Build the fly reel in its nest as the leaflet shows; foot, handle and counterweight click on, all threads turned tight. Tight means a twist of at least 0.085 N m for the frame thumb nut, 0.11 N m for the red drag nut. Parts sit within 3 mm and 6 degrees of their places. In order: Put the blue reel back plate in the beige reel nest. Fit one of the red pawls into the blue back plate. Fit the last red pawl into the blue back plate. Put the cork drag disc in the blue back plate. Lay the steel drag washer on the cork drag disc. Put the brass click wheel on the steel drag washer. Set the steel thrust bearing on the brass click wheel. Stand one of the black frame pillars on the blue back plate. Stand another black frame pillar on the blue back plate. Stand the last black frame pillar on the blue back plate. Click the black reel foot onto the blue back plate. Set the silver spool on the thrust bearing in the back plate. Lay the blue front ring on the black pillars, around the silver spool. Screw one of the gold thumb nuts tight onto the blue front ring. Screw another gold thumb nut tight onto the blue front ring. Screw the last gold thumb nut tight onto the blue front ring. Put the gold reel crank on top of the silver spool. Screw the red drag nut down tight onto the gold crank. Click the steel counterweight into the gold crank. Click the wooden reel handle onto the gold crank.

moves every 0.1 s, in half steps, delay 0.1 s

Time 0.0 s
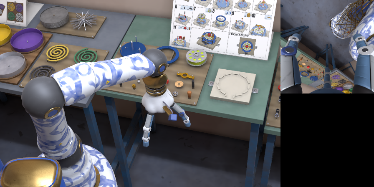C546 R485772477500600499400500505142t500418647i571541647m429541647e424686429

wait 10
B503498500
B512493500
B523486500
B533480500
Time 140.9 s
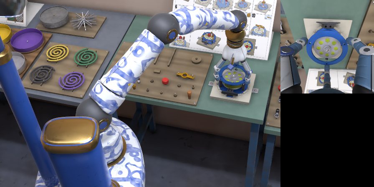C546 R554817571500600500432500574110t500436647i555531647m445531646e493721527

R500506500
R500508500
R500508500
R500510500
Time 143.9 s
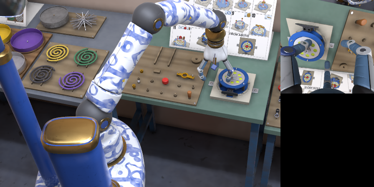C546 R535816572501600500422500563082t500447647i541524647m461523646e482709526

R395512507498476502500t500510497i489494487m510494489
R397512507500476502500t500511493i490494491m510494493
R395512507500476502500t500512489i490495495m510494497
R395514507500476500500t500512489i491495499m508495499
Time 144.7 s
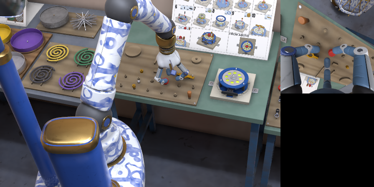C546 R491821574501600501406500533033t500472633i520512633m481511633e464698525

R395512507500476500500t500504500i498499500
R399514506500476502500t500503500
R409512504500478502500t500503499i497498498m503498498
R425510506500484502500t500503500i500499500m500499500
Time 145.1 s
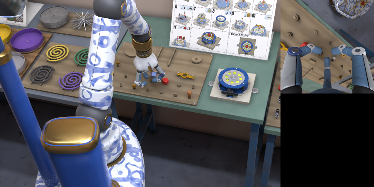C546 R470824575501600500401500516026t500477633i517510633m483510633e456696527

R448506504500488500500t500501499i498499499m502499499
R470504501t500500501i501501501m499501501
R488500501t500501501
R496500502500498502500t500501501
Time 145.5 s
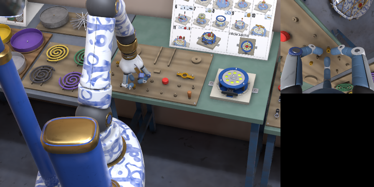C546 R458825576501600500400501507022t500479632i516509632m484509632e451696528

hold
R500500500
hold
hold
hold
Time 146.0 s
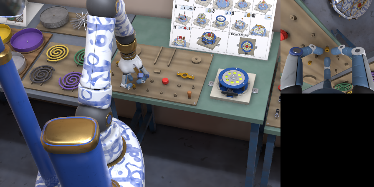C546 R458825576500600500400500506023t500480633i517510633m484510633e451696528

R500502500
R500508500
R500516500
R500520500t500503500i498498500m502498500
R500516500t500506500i496497500m504497500
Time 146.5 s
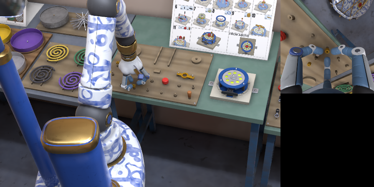C546 R458828576500600500400500506023t500480633i517510633m484510633e452696530

R500510500
R500506500t500505500i495497500m505498500
Rt500505500i495498500m505498500
Rt500505500i495498500m505498500
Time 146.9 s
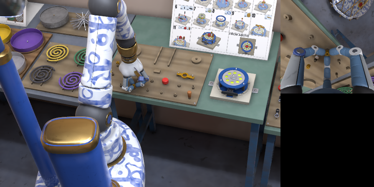C546 R458830576500600500400500506012t500486633i512507633m488507633e452698531

Rt500501499i498499499m501499499
Rt500502497i496497496m504497496
Rt500504496i493496494m506496494
Rt500505496i493496494m507496494
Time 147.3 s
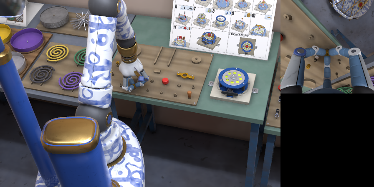C546 R458830576500600500400500506010t500487633i511506633m489506633e452698531

Rm506497496
hold
hold
R500492498
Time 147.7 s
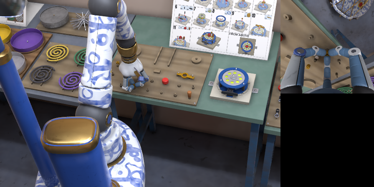C546 R458830576500600500400500506008t500488632i511506632m489506632e452698531

R502482498
R512466497
R528454496500498500500
R555452491500496500500
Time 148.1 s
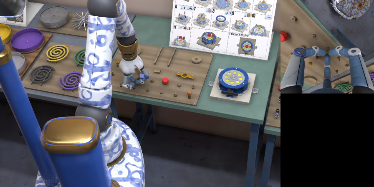C546 R459825575500600500400500506008t500488632i510506632m489506632e452696529

R579460489500492500500
R598474486498492500500
R608488485498490498500
R612496483500490498500e541512495
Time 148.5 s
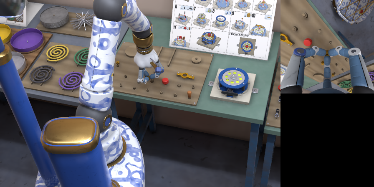C546 R473818573500600500400500501008t500488632i510506632m489506632e457693522

R612500483500490498500
R612500483500490500500
R612500483500490498500
R612498483500490498500
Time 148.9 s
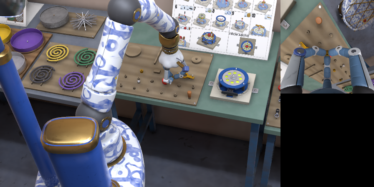C546 R499818570499600500400499493008t500488632i510506632m489506632e467697520

R612498483500490498500
R612500483500490498500
R610500483500490498500
R610498483500490498500
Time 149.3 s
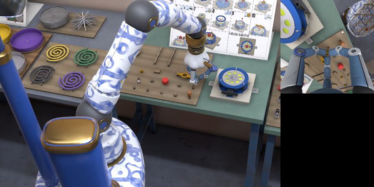C546 R522818567500600500401500485008t500488632i510506632m489506632e479702519

R612498483500492498500
R612498483500490498500i494495495
R608500485500490498500
R600500484500492498500
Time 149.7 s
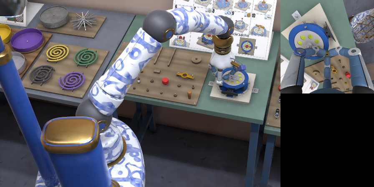C546 R545817564499600500402499478008t500488632i511506632m489506632e491711518

R587500487500494498500
R561498491500494498500
R537500495
R516500497
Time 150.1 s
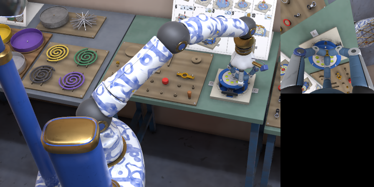C546 R561817561499600500404499474008t500488632i511506632m489506632e500722517

R506500501
R502498500
hold
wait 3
R500502500
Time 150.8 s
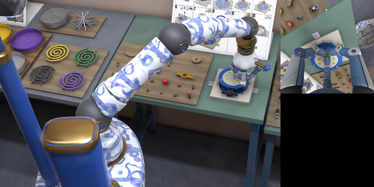C546 R563817561500600500404500474008t500488632i511506632m489506632e501724517

R498506500
R498508500
R498508500
R500508500
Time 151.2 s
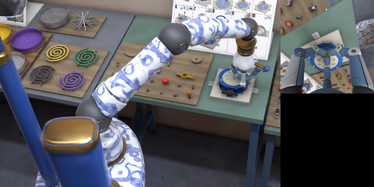C546 R563819561500600500404500474008t500488632i511506632m489506632e501724517

R500510500
R500508500
R500506500
hold
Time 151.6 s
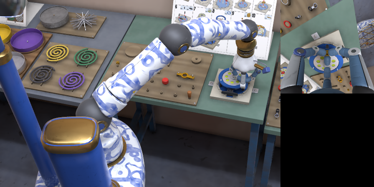C546 R563820561500600500404500474008t500488632i511506632m489506632e501725517

hold
R500502500500522500500
R500502500500550500500
R500500500502582500500
R500500500502604500500
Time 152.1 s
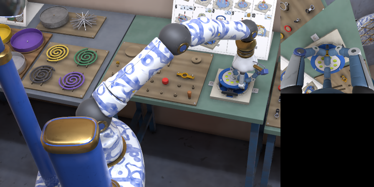C546 R563821561500600500401500490008t500488632i511505632m490506632e501725518

R500500500502614500500
R500500500502618502500
R498500500502618502500
R498500500500618500500
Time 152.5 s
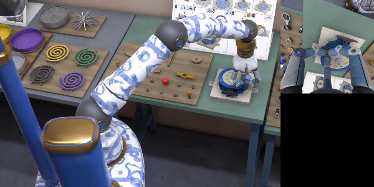C546 R563821561500600500423500563008t500488632i511505632m490506632e499725522

R500500500500616500500
R500500500502616500500e488506527
R498500500502618500500
R498500500502616500500i493497496m505496497
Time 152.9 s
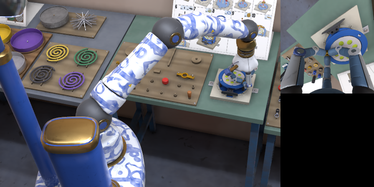C546 R563821561500600500496500600008t500488632i511505632m490506632e496725527

R498500500502616502500
R500500500502616502500
R500502502500616500500
R500500502500618500500
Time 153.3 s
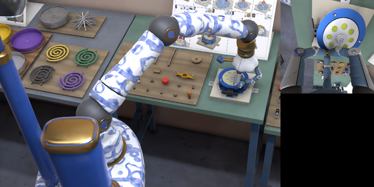C546 R563821561500600500572500569008t500488632i511506632m489506632e493726531

R500500500502618500500
R500500500502618500500
R500500500500618500500
R500500500500618500500
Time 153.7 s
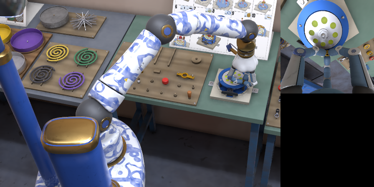C546 R563821561500600500600500492008t500488632i511506632m489506632e491728536

R500502500502616500500e488516525
R500500500502616500500
R500500500500616500500
R500500500500618500500
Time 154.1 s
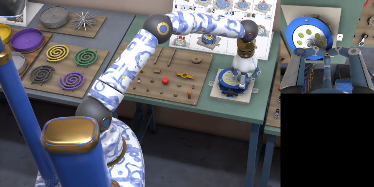C546 R563821561500600500560500420008t500488632i511506632m489506632e489731540

R502502500502618500500
R500502500502618500500
R500500498500616502500
R500500498500612502500t500503498i495497497m504497497
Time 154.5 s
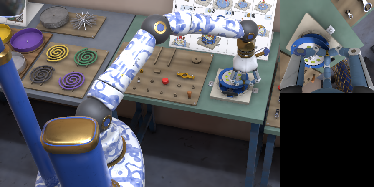C546 R563821561500600500479500402008t500488632i511506632m489506632e487734543

R500500500500594500500t500501499i498499499m501499499
R500500500500566500500t500499500i500501500m499500500
R500498500500514500500t500499500i501501500m499501500
R500496500500462500500t500498500i502501500m498501500
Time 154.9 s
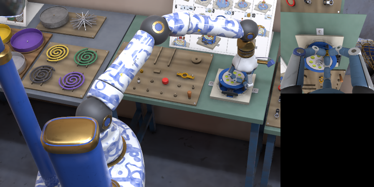C546 R563820561500600500423500436010t500487632i512506632m489506632e486736545

R500496500500418500500t500498500i502501500m498501500e502492494
R500498500500392500500t500498500m498501500
R500500500500382498500t500498500m498501500
R500498500500380498500i501501500
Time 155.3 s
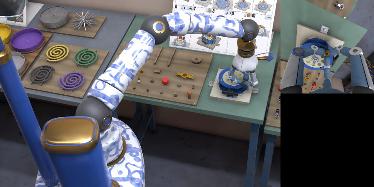C546 R563820561500600500462500408014t500485632i513507633m487507632e487735544

R500498500498380500500m499501500
R500498500498378500500i501501500
R500500500500378500500
R500498500500380500500
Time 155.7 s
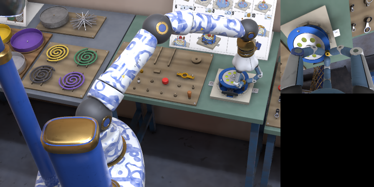C546 R563820561500600500546500411017t500483632i514508633m485508632e488731541

R500500500498378500500
R500500500500380498500e507490485
R500500498500380500500
R498500498498380500500
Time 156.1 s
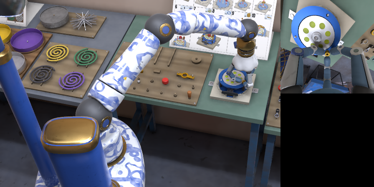C546 R563820561500600500598500478017t500483632i515508633m485508632e490729537

R500498500498378500500
R500498502500378500500
R500500500498380500500
R500500500498380500500
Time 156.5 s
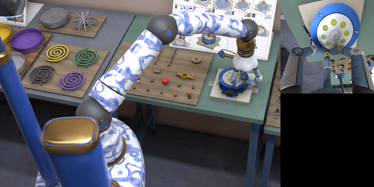C546 R563820561500600500579500561017t500483632i515508633m485508632e493727532

R500500500498378500500
R500500498500380500500
R500500500500380500500
R500498500498380500500
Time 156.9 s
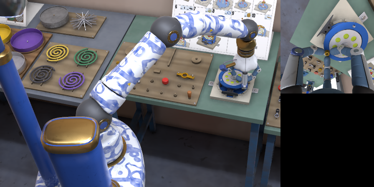C546 R563820561500600500504500600017t500483632i515508633m485508632e495725528

R500498500498380500500
R498500500498380500500
R500500500500378500500
R500500500500380500500
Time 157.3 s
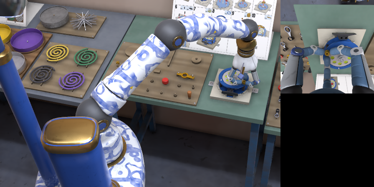C546 R563820561500600500426500568017t500483632i515508633m485508632e498725523

R500500500498380500500
R498500500498384498500t500503500i497499500m502499500e507498485
R500500500500402500500t500505500i496498500m504498500
R500498500500430500500i496498500
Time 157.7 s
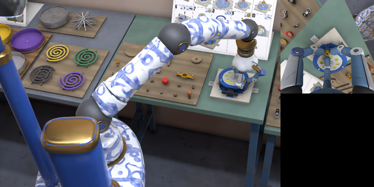C546 R563820561500600499400500498017t500483632i515508633m485508632e501725518

R500500500500462500500t500504500i496497500m504498500
Rt500498500i498499500m504498500
Rt500498500i500500499m502499500
Rt500502498i497498497m502499498
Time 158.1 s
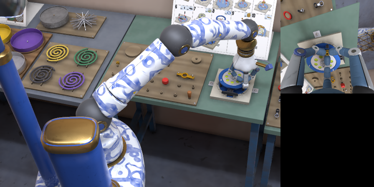C546 R563820561500600500410500456009t500487633i511506633m489506633e502725517

R500500500500504500500t500506497i494497496m504498496
R500500500500524500500t500504499i496498498m502499498
R500500500500550500500t500503499i496498498m503498498
R500500500502582500500i495498498m504498498
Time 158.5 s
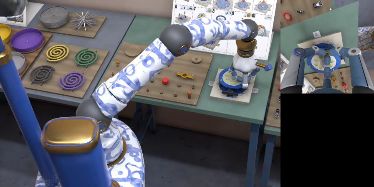C546 R563820561500600500407500462008t500488632i511506632m490506632e502725517

R500500500502606500500t500503498i495498497
R500500500502620500500
R500500500500622500500
R500500500500620500500
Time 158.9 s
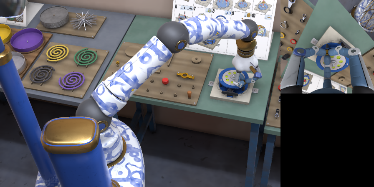C546 R563820561500600500405500531008t500488632i511506632m490506632e499724520

R500502500502620500500
R500502500502622500500
R500500500502620502500
R500500500502620502500
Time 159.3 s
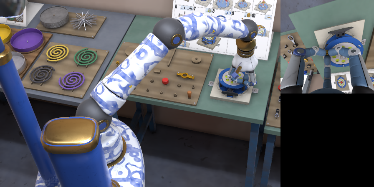C546 R563820561501600500463500593008t500488632i511506632m490506632e497724525

R500502500502620500500
R500502500500622500500
R500502500500620502500
R500502500502620502500i495499497m504497497
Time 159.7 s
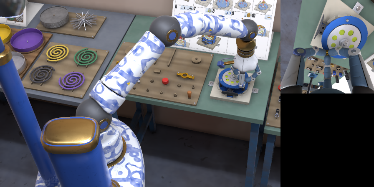C546 R563820561500600500547500588008t500488632i511506632m490507632e494726530

R498500500502620500500
R498502500500620500500
R500502500500620500500
R500502500502622500500
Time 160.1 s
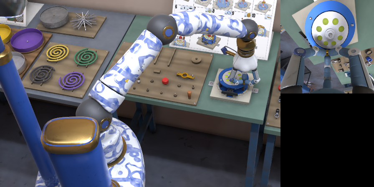C546 R563820561500600500598500521008t500488632i510506632m490507632e492727534

R500502500502622500500
R500502500502620500500
R500502500500620500500
R500502500500620500500
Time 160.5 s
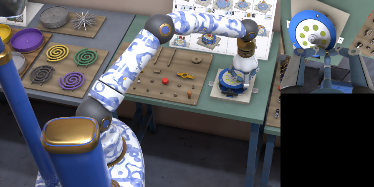C546 R563820561500600500579500438008t500488632i510506632m490507632e490729538

R500502500500620500500t500502499i495500497m504496496
R500502500502620500500e490518523
R500502500502622500500
R498502500500620502500
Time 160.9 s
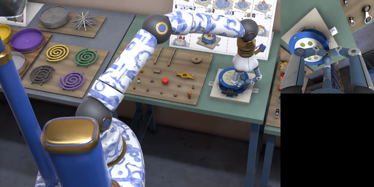C546 R563820561500600500503500400008t500488632i510507632m490506632e488733542

R498500500500618502500i496499499m503497498
R500500500500598500500t500501500i499500500m501499500
R500502502500566500500t500499500i501500500m499500500
R500502502500514500500i501501500m499501500
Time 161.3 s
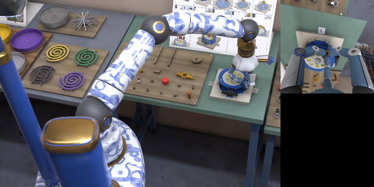C546 R563820561500600500430500428008t500488632i510507632m490506632e486735545

R500502500500464500500t500497500i502501500m498501500
R500500500500420500500t500497500i502502500m497502500
R500500500500392500500t500497500
R500500500498380498500e505486488
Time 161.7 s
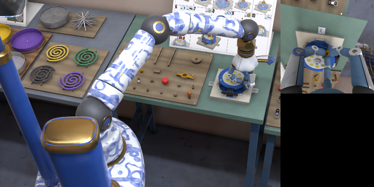C546 R563820561500600500443500418012t500486632i512508632m488507632e487735544

R500500498498378498500i502500500m499500500
R500498500500380500500i502500501m499500501
R500498498500378500500t500499501
R500498500500378500500
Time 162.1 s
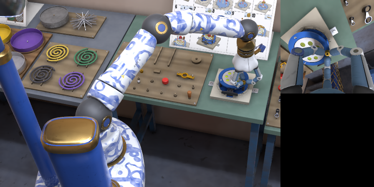C546 R563820561500600500515500401016t500484632i513509632m486508632e488732541

R498500500498380500500
R500500500498382500500e507492487
R500500500500378500500
R500500500500378500500
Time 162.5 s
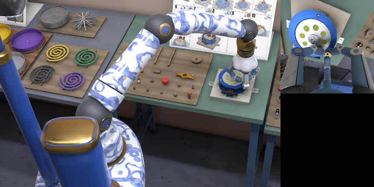C546 R563820561500600500590500457017t500483633i514509633m486508633e490729537

R500500498500378500500
R500498500498380500500
R500498500498380500500
R500500500500380500500
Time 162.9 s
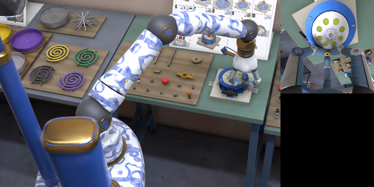C546 R563820561500600500590500543017t500483633i514509633m486508633e493727533

R500500500500380500500
R500500500498378500500
R500500500498378498500
R500500500500380500500
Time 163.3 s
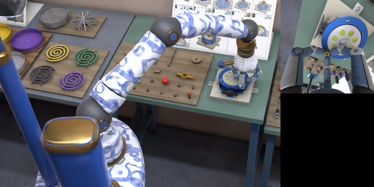C546 R563820561500600500536500593017t500483633i514509633m486508633e495725528

R500498500498380500500
R500500500498380500500
R500500500498380500500
R500500500500380500500
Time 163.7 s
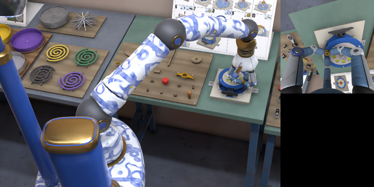C546 R563820561500600500442500582017t500483633i514509633m486508633e498725523

R500500500500380500500
R498500500498380500500
R498500500498384500500t500503500i498498500m503498500e507500485
R500498500500404500500t500505500i496497500m505497500
